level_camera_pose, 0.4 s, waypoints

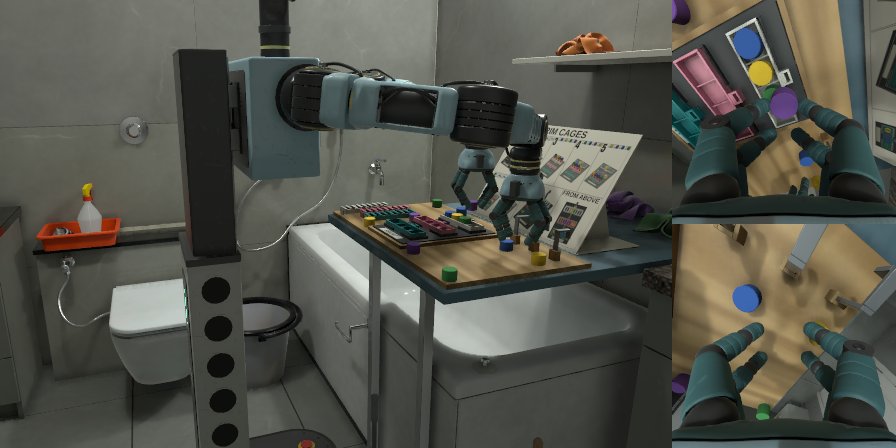R 388 316 1093, 0 100 0, 76 0 -65, 40, tips 19 -28 131, 19 28 131, -19 28 131, -19 -28 131. L 340 287 1295, 0 100 0, 100 0 -4, 25, tips 19 21 131, 19 -21 131, -19 -16 130, -19 16 130. Base. Camera 380, 0 26 97, 100 0 0
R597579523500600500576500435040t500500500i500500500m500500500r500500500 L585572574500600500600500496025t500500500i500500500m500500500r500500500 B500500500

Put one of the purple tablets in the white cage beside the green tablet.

Ri500501500m500501500 L585576564499600500594500534010t500496499i500506498m500501499r500498499
